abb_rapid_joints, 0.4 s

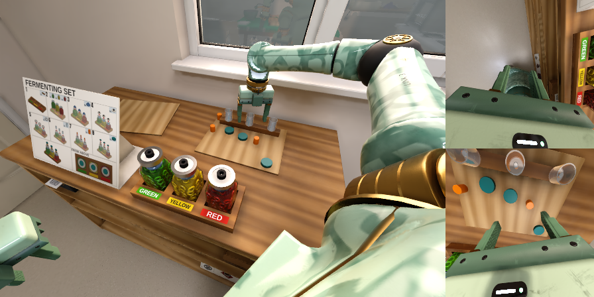R joints 120 68 -122 84 128 -94 78, 490 -488 133, -1 1 -100, -61 -79 0, 84. L joints 124 39 -115 130 114 -85 118, 403 149 168, 17 2 -98, 9 -100 0, 40. Torso joints 302. Base. Head -40 45. Camera 143 -52 520, 54 -45 -71, -64 -77 0
T_ROB_R: MoveAbsJ [119.5,68.3,-122.2,84.0,127.6,-93.9,78.5], vmax, fine, tool0;
T_ROB_R: g_MoveTo 84.5;
T_ROB_L: MoveAbsJ [124.2,38.8,-115.2,129.9,114.2,-84.8,118.1], vmax, fine, tool0;
T_ROB_L: g_MoveTo 40.3;
Set_torso [301.7];
Set_base [0.0,0.0,0.0];
Set_head [-40.0,45.1];

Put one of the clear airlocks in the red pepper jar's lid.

T_ROB_R: MoveAbsJ [113.9,71.3,-118.5,69.2,127.9,-94.3,55.5], vmax, fine, tool0;
Set_base [0.2,0.0,0.0];
